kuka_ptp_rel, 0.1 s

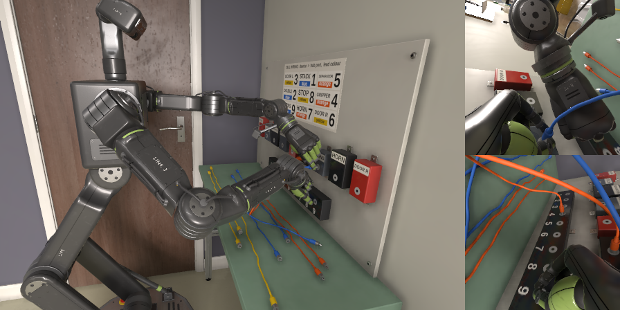R joints 42 38 -39 86 67 -49 -74, 620 -195 107, 66 -8 -75, 12 99 0, 0, tips 15 42 123, 17 53 126, 6 44 68, -10 41 60, -22 41 54. L joints 87 -7 -85 51 79 -44 -42, 621 -186 229, 57 0 -82, 1 100 0, 1, tips 17 -34 124, 16 -57 126, 7 -44 64, -10 -41 57, -22 -41 52. Torso joints 446. Base. Camera 176 -890 497, 23 93 -29, 97 -24 2

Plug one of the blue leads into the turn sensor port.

R: PTP_REL {A1 0.06, A2 -0.08, A3 -0.03, A4 -0.14, A5 0.01, A6 -0.01, A7 -0.05}
L: PTP_REL {A1 -0.10, A2 -0.22, A3 0.30, A4 -0.84, A5 0.41, A6 -0.06, A7 -0.94}
L: GRIP(0.0)
L: SET_middle({middle_x 0.0, middle_y -1.1, middle_z -1.3})
L: SET_little({little_x -0.3, little_y -0.9, little_z -0.7})
